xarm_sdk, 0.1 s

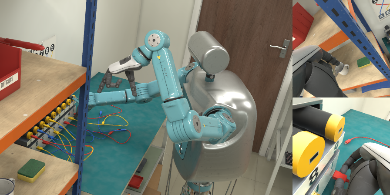R 625 -407 811, 44 -12 -89, -36 -93 -5, 5, tips 16 33 106, 18 60 108, 6 46 62. L 474 300 1342, 0 0 -100, -100 0 0, 72, tips 15 12 123, 16 -105 124, 6 -44 74. Base. Camera 565 1471 1938, -14 -88 -46, -99 9 14
right.set_servo_cartesian([625.1, -406.8, 811.1, -176.8, -27.2, -22.6])
right.set_gripper_position(40)
right.move_thumb(16.2, 33.1, 106.2)
right.move_index(18.2, 59.7, 107.9)
right.move_middle(6.5, 45.6, 62.4)
left.set_servo_cartesian([474.2, 300.1, 1341.6, -179.8, 0.0, -90.0])
left.set_gripper_position(636)
left.move_thumb(15.2, 12.3, 123.0)
left.move_index(15.5, -105.4, 123.8)
left.move_middle(6.1, -43.8, 74.3)
base.move(0.0, 0.0, 0.0)

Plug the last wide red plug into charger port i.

right.set_servo_cartesian([629.5, -408.4, 811.9, -176.7, -26.9, -22.6])
right.set_gripper_position(0)
right.move_thumb(20.1, 49.3, 96.8)
right.move_index(22.6, 41.4, 95.8)
right.move_middle(6.5, 45.6, 62.5)
left.set_servo_cartesian([475.5, 300.1, 1341.0, -179.9, 0.0, -90.0])
left.set_gripper_position(637)
left.move_thumb(15.2, 12.0, 123.1)
left.move_index(15.9, -105.7, 124.2)
left.move_middle(6.1, -43.8, 74.2)
base.move(0.1, 0.2, 0.0)
